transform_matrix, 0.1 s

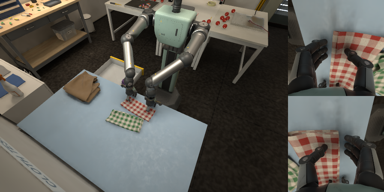R 631 -94 821, -5 -1 -100, -100 -2 5, 45, tips 0 -32 145, 23 30 146, 0 31 147, -23 31 147. L 639 108 820, -5 0 -100, 100 1 -5, 45, tips 0 32 145, 23 -31 146, 0 -30 147, -23 -30 147. Base. Camera 1213 371 1824, -52 -30 -80, -50 87 0
right matrix: 0.019 -0.999 -0.047 0.631 -1.000 -0.018 -0.012 -0.094 0.011 0.047 -0.999 0.821; gripper: 0.045; thumb: 0.000 -0.032 0.145; index: 0.023 0.030 0.146; middle: 0.000 0.031 0.147; ring: -0.023 0.031 0.147
left matrix: -0.006 0.999 -0.050 0.639 1.000 0.006 0.000 0.108 0.000 -0.050 -0.999 0.820; gripper: 0.045; thumb: 0.000 0.032 0.145; index: 0.023 -0.031 0.146; middle: 0.000 -0.030 0.147; ring: -0.023 -0.030 0.147
base: 0.000 0.000 0.000

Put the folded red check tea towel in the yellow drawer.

right matrix: 0.018 -0.999 -0.051 0.624 -1.000 -0.018 -0.012 -0.095 0.012 0.051 -0.999 0.819; gripper: 0.046; index: 0.023 0.031 0.146
left matrix: -0.005 0.999 -0.053 0.630 1.000 0.005 0.000 0.108 0.001 -0.053 -0.999 0.819
